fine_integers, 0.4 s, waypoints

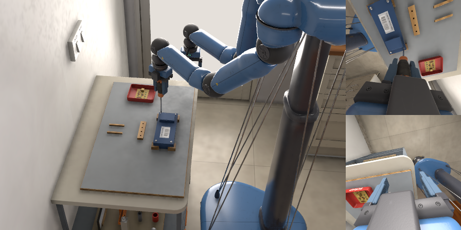R 312 -453 102, 0 0 -100, -100 8 0, 86. L 446 -189 191, 0 0 -100, 83 -56 0, 33. Base. Camera 376 1392 1468, 1 -74 -67, -100 -1 0
31192,-45336,10154,-21268,23118,20,8630,44576,-18941,19052,-27696,-14779,8,3252,0,0,0

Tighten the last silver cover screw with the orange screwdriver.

31196,-45285,10135,-21190,23186,71,8630,44487,-18932,18675,-27695,-14760,6,1,-52,53,1
